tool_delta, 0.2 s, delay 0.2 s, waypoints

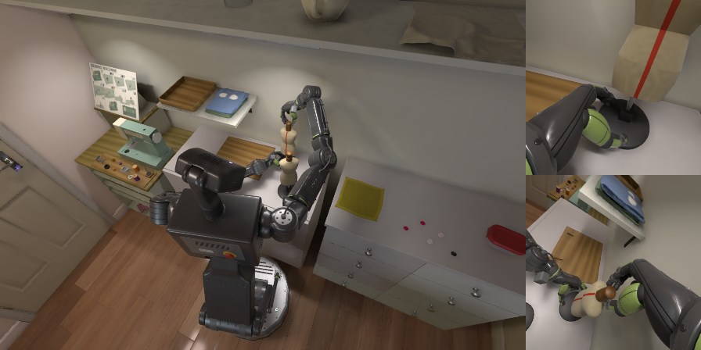R 70 827 952, 0 100 -1, -76 0 64, 22, tips 14 27 125, 24 64 126, 6 64 125, -10 40 66, -21 39 59. L 42 1120 943, 73 67 13, 9 9 -99, 66, tips 16 -6 124, 24 -87 125, 6 -87 125, -10 -40 66, -21 -39 60. Base. Camera 1147, -6 80 60, 100 7 0

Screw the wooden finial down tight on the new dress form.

R500499502500500588482t502519494i498491497m500493497r500500497l501501497 L490501505500498500484t492495499i500500500m497507500r500500499l500500500 B500500500
